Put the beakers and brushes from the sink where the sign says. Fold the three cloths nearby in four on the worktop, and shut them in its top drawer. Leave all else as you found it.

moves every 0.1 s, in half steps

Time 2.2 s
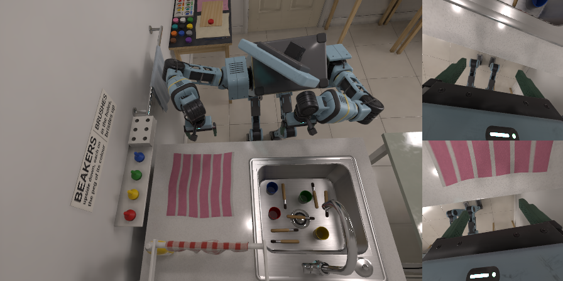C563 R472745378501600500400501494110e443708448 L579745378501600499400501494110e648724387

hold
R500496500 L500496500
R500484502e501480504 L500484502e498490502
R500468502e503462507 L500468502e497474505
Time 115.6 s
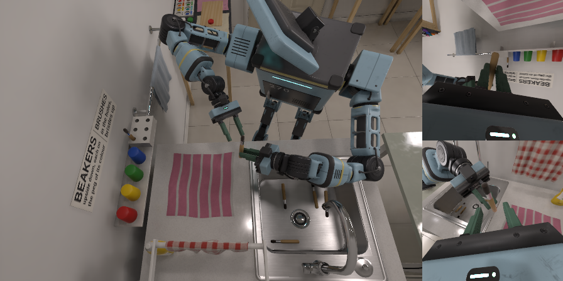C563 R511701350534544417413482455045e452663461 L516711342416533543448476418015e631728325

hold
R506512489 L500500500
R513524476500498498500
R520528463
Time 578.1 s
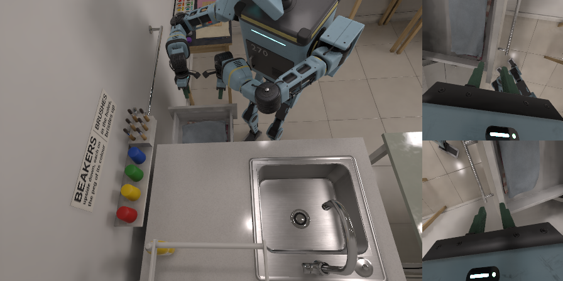C563 R450762453502598478492478403031e447716542 L495757444484597484509518598037e546695389

R530524521469496504500 L534468436494506501504
R536526522467496503500 L537466430494506501500
R536524522467496503500 L538464428494506501504
R534524522467496503500 L538464428494506501500
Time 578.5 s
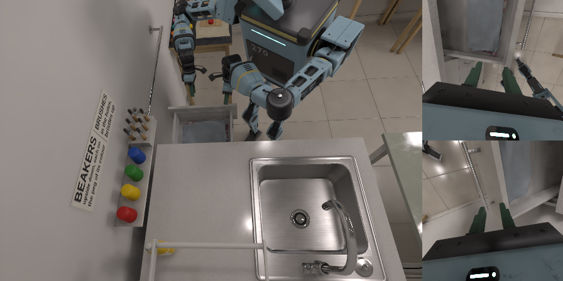C563 R457768457500590456495456410031e451709558 L503749430483596480514522596045e555690377

R532524523467496503500 L536464428494506501503e554464446
R532524521467496503500 L536464428494504501500
R531524517467498503500 L538464428494504499504
R525530509469498502500 L538464428494506499500
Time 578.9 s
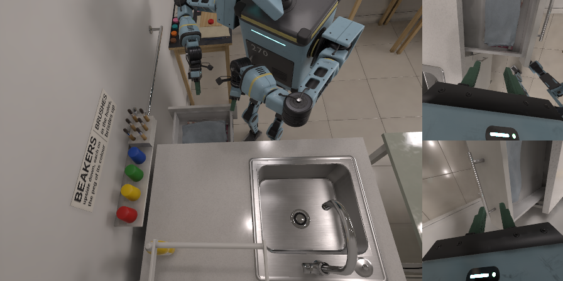C563 R462772462499578438499438422031e454699568 L510742417481595477517526595052e568683366

R520534502473498500500 L538464428494506501504
R515536495475498501500 L538464428494506501500
R514536493475498501500 L536464428494506501504
R512536492476500499500 L535464430494506501500e578474471
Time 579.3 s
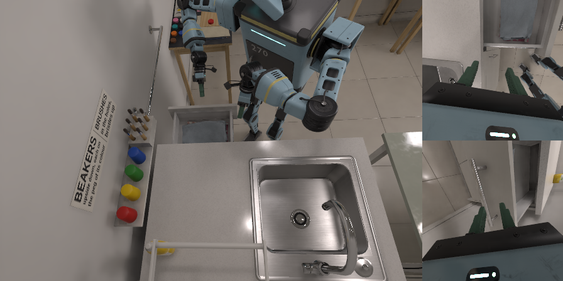C563 R467780462500564423500423436031e458705570 L519734401479594474521530593060e584678357

R511536494476500499500 L535466432494504501500e576476477
R511536496475500501500 L530472445496504501500e565484483
R511536496477500501500 L521480459498504500500
R507530497481500502500 L510490480498502500500
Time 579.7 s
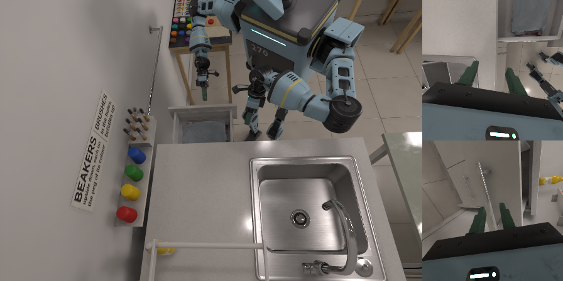C563 R470789462500548412499412452031e471722575 L526727387477593472525534591060e598675354

R503520497487500501500
R502512498494500501500
L500500498
L500500498
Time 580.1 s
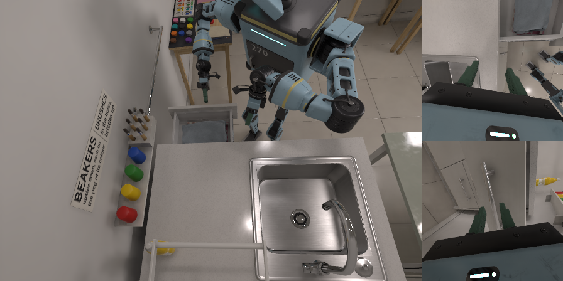C563 R470792461500542409500409458031e477727576 L527727387477593471525534591060e599674354

hold
hold
R499502494
R499506487
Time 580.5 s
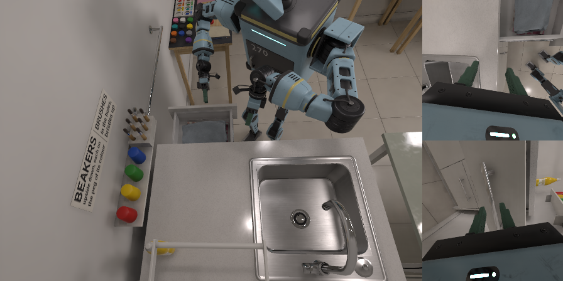C563 R470792461500543409500409457031e477728576 L527727386477593471525534591060e599674354

R498510481
R497512475500502500500
R500512471
R500512473
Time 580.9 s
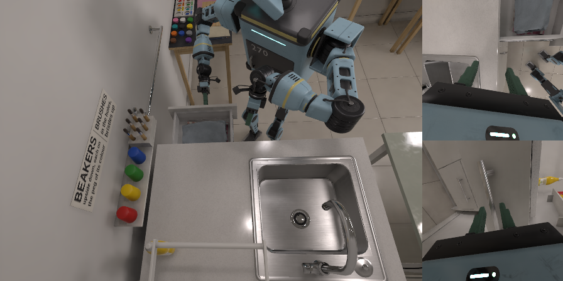C563 R470795455499542409500409458031e476732571 L527727386477593471525534591060e599674354

R498510479
R499508485
R500504492
hold
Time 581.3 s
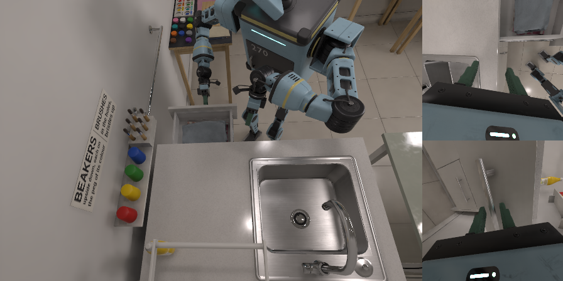C563 R470796452499542409500409458031e475734568 L527727386477593471525534591060e599674354

hold
hold
R500500500500500500493
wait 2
R500500500500500500493
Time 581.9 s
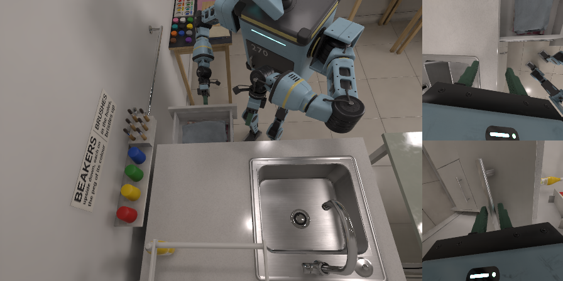C563 R470796452499542409500409458024e475734568 L527727386477593471525534591060e599674354

hold
R500500500500500500493
hold
R500500500500500500496
hold
R500500500500500500496
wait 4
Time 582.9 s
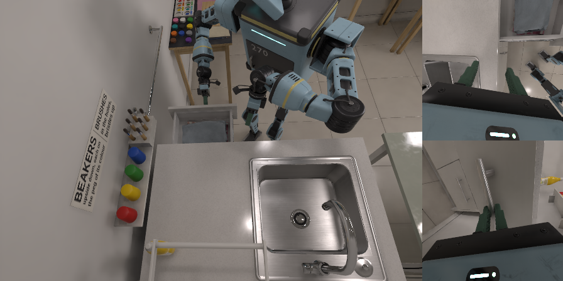C563 R470796452499542409499409458012e475734568 L527727386477593471525534591060e599674354

R498500489
R499500477
R498500461
R498500451
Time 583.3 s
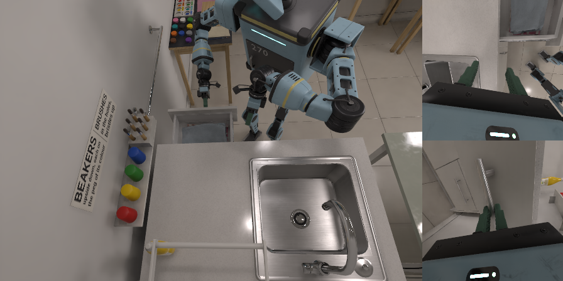C563 R470796448499542409499409458012e472735565 L527727387477593471525534591060e599674354

R498500444
R499500447
R499500449
R499500449
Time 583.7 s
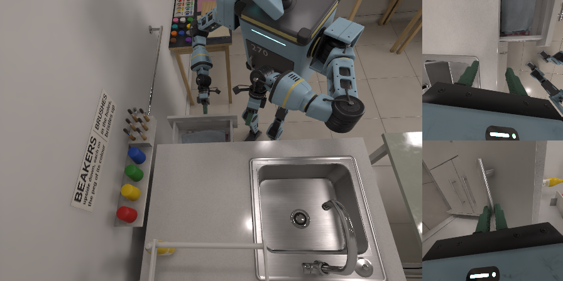C563 R470796436500543410499410457012e468738555 L527727387477593471525534591060e599674354

R499500447
R499500445
R499500445
R499500447
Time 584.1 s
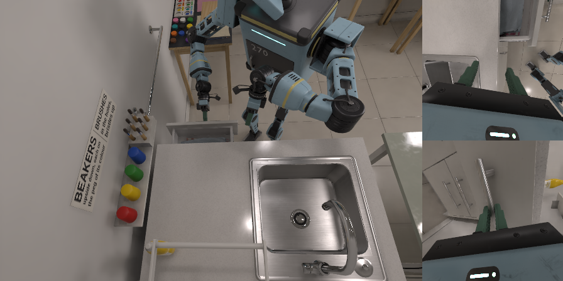C563 R470796423500543409499409457012e464741545 L527727387477593471525534591060e599674354

R501500449
R500500451
R500500453
R500500453
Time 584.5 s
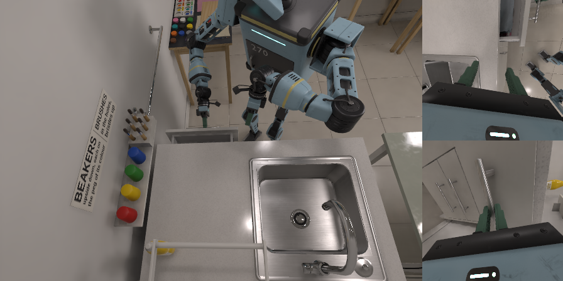C563 R470796412500542409499409458012e463743535 L527727387477593471525534591060e599674354

R499500455
R501500455
R501500455
R502500453
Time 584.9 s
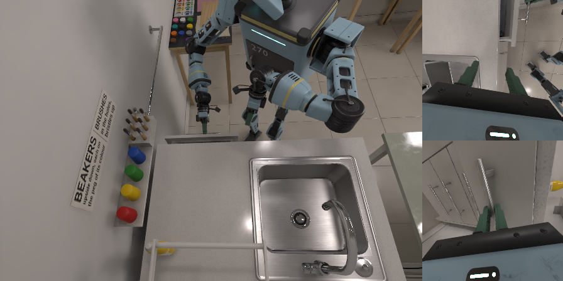C563 R470796403500542409499409458012e462744526 L527727387477593471525534591060e599674354

R502500453
R501500455
R501500455
R501500455
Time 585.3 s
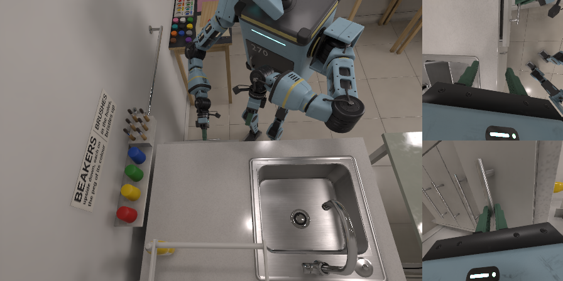C563 R470796393500542409499409458012e462744516 L527727387477593471525534591060e599674354

R502500453500502502500
R502500453
R502500453
R501500455
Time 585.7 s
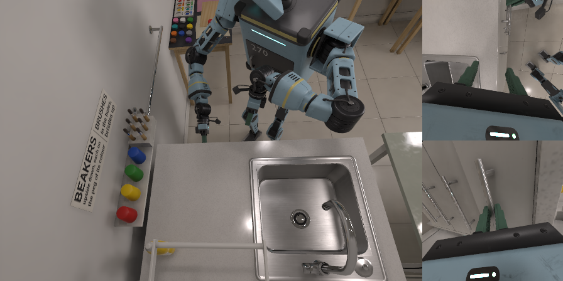C563 R469796385499542409499409458012e463744507 L527727387477593471525534591060e599674354

R502500464
R501500474
R503500486
hold
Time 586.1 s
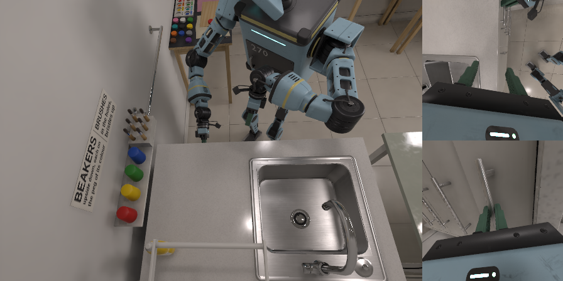C563 R469796378499542409499409458012e464744500 L527727386477593471525534591060e599674354

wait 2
R504500501
R503500497
R503500495
R503500495
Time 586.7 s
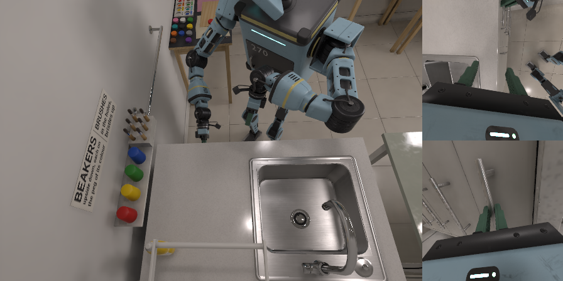C563 R469796378499542409499409458012e464744499 L527727387477593471525534591060e599674354

R503500495
R504500493
hold
hold
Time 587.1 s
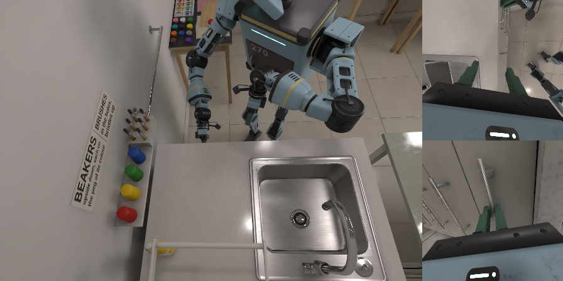C563 R469796377499542409499409458012e464744499 L527727387477593471525534591060e599674354

hold
R504500501
R504500509
R504500521
R506500532
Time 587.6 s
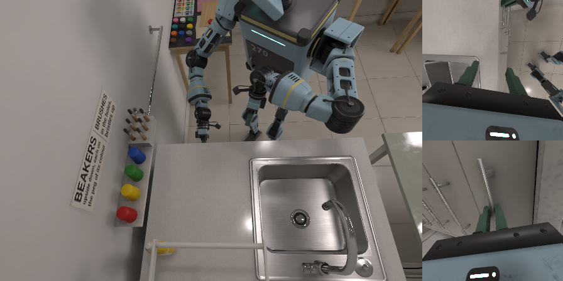C563 R469796378499542409499409458012e464744500 L527727386477593471525534591060e599674353

R506500540
R505500542
R506500540
R505500536
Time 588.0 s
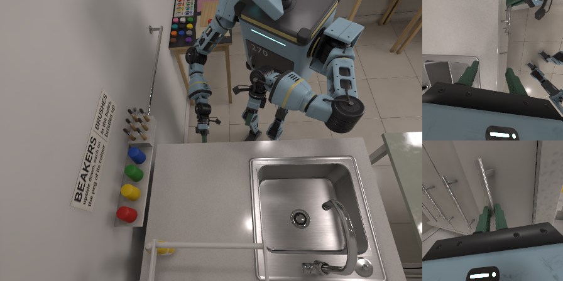C563 R469796386499542409499409458012e463745508 L527727387477593471525534591060e599674354

R505500534
R505500534
R505500536
R505500536
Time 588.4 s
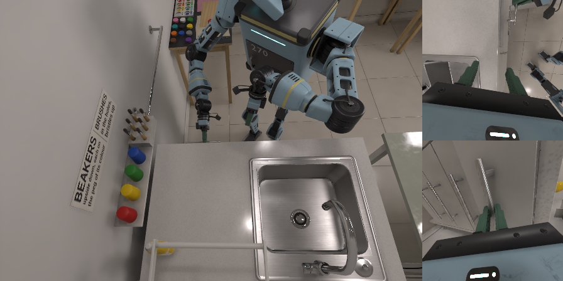C563 R470796392498542409499409458012e463745514 L527727386477593471525534591060e599674354

R505500536
R505500536498496500500
R505500536
R505502536
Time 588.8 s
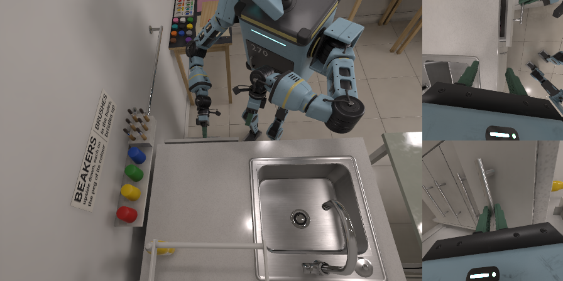C563 R470796398499542409499409458012e462745521 L527727386477593471525534591060e599674354

R505502536
R505502536
R505502536
R505502536
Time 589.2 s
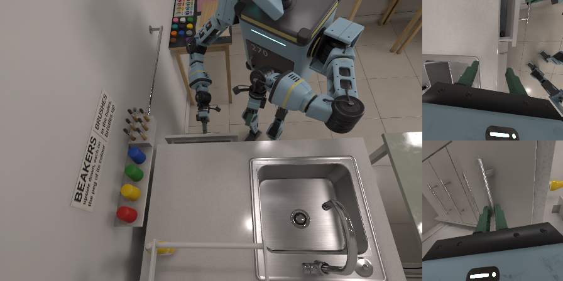C563 R470796406499541409499409459012e463745528 L527727386477593471525534591060e599674354

R504502538
R505502536
R504502529
R504502521
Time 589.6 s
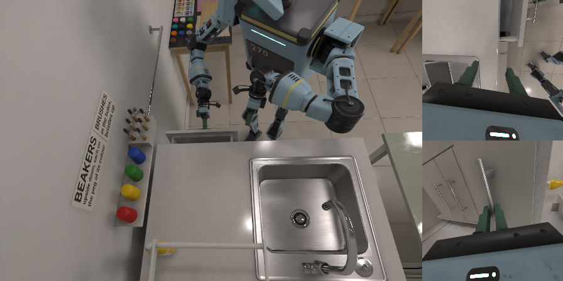C563 R470796412499541409499409459012e464744534 L527727386477593471525534591060e599674354

R503502515
hold
hold
hold
R503502495
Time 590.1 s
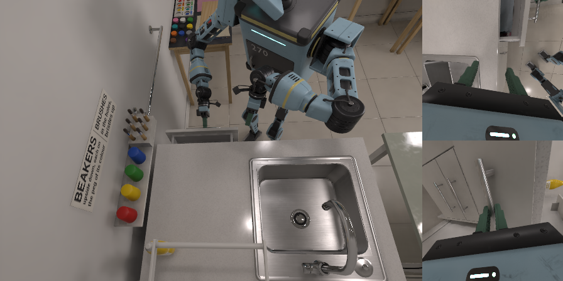C563 R470796413499541409499409459012e464744535 L527727386477593471525534591060e599674354

R503502484
R503502468502498500500
R501502455
R502502451
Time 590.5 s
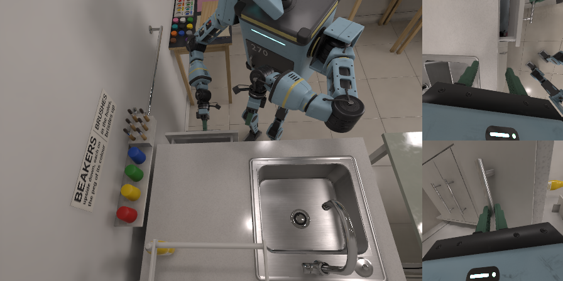C563 R470796409499542409500409458012e462744529 L527727387477593471525534591060e599674354

R502502453
R503502456
R504502454
R502502451
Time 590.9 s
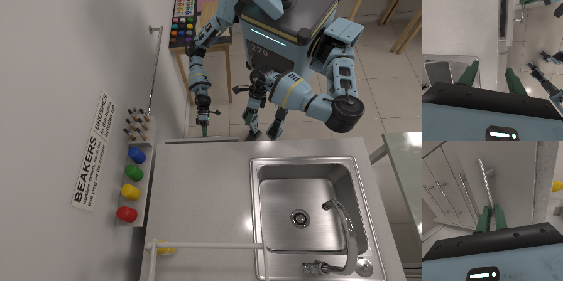C563 R470796398500542409499409458012e462745519 L527727387477593471525534591060e599674354

R502502451
R504502454
R503502456
R503502456
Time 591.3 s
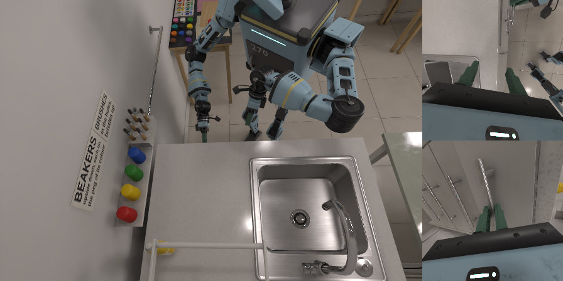C563 R470796388500542409499409458012e462744509 L527727387477593471525534591060e599674354

R503502458502498502500
R504502464
R504502472
R505502478
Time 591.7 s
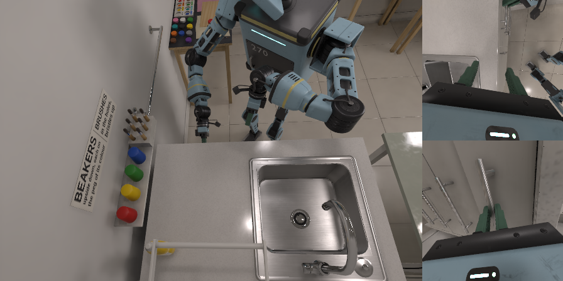C563 R469796380500542409500409458012e463743501 L527727386477593471525534591060e599674354

R504502482
R505502487
R504502493
hold
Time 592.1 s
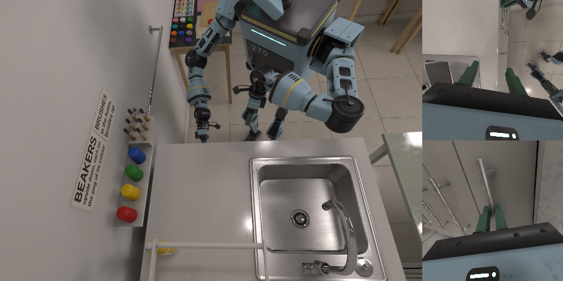C563 R469796377500542409500409458012e463743498 L527727387477593471525534591060e599674354

hold
hold
R505502497500500502523
hold
hold
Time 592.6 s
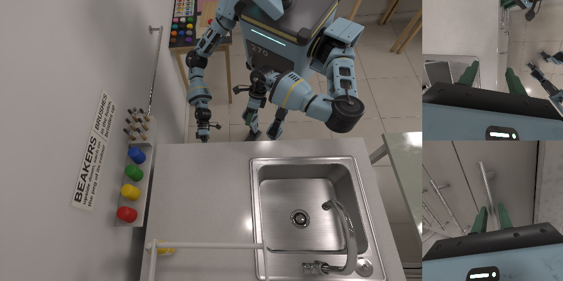C563 R470796377500542409500409458032e464743498 L527727386477593471525534591060e599674354

hold
hold
hold
hold
hold
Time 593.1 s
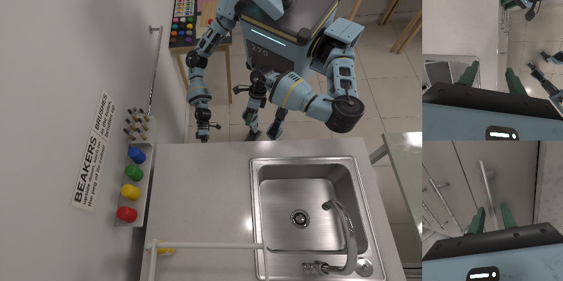C563 R470796377500542409500409458035e464743498 L527727386477593471525534591060e599674354

R500498508
R501494516
R500488527
R499486533
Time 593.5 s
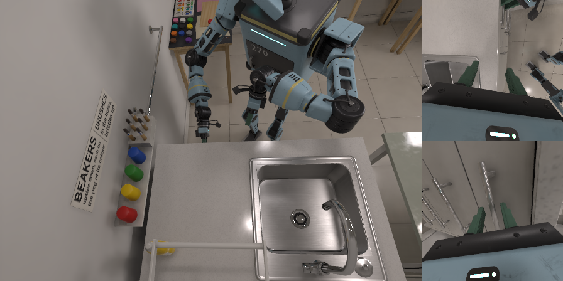C563 R470795379500542409500409458035e463743502 L527727386477593471525534591060e599674354

R501484535
R503484535500500500516
R502484539
R501482545500500500530
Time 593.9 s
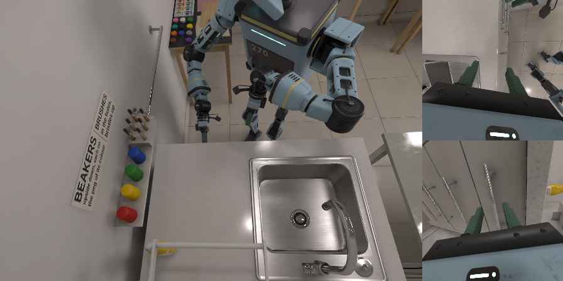C563 R470791388500542409501409458051e460742510 L527727386477593471525534591060e599674354

R501478551
R502476556500500500515e493494560
R504476556e495492560
R503478554
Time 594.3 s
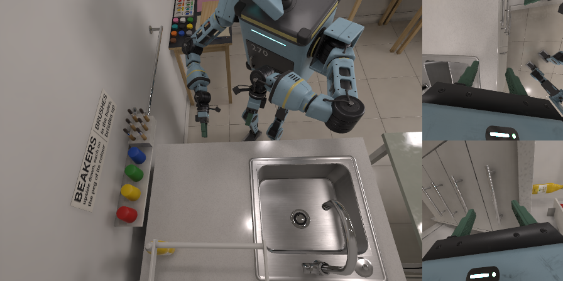C563 R470786400499543410501410457080e458740523 L527727386477593471525534591060e599674353

R501480543
R502486531
R503494517
hold
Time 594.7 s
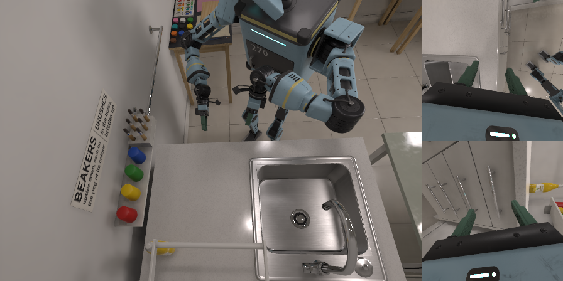C563 R471783407499542409501409458080e456738530 L527727386477593471525534591060e599674354

hold
hold
hold
hold
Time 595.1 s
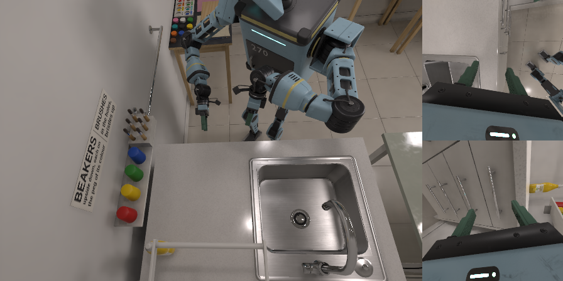C563 R471783407499542409501409458080e457738530 L527727386477593471525534591060e599674354

hold
hold
hold
hold
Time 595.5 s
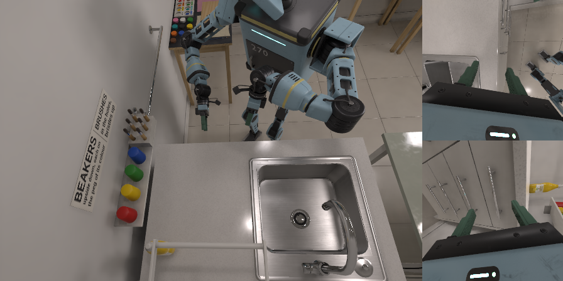C563 R471783407499542409501409458080e457738530 L527727386477593471525534591060e599674354

done
